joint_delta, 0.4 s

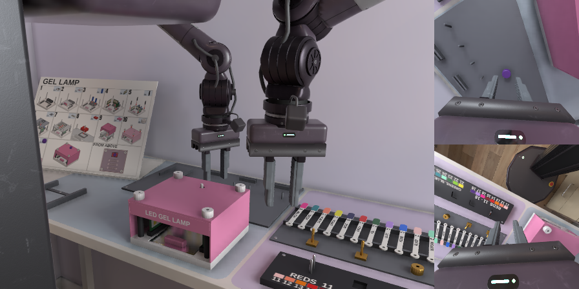R joints 82 35 -118 127 -66 -25 138, 274 -119 143, 0 1 -100, -65 76 0, 27. L joints 80 29 -122 82 -52 -5 -147, 471 174 55, 0 0 -100, -93 36 0, 37. Torso joints 861. Base. Camera -205 -376 375, 75 61 -27, 63 -78 1

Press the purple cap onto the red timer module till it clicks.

R500500500498501501498500 L456469488435536505477500 B500500500
